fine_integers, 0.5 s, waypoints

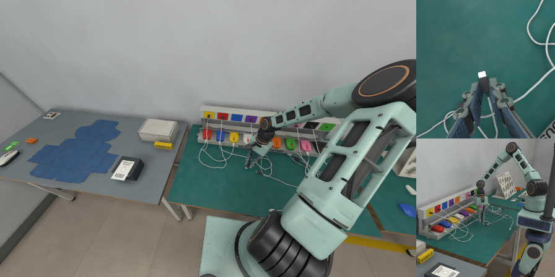R 431 -30 81, -14 11 -98, 61 79 0, 15. Base. Camera -3 146 770, 64 9 -76, 14 -99 0
43083,-2991,8073,-9637,-28159,-875,1474,0,0,0

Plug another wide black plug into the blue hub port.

47590,-805,12341,-18095,-23839,-1696,0,-4,-9,-2
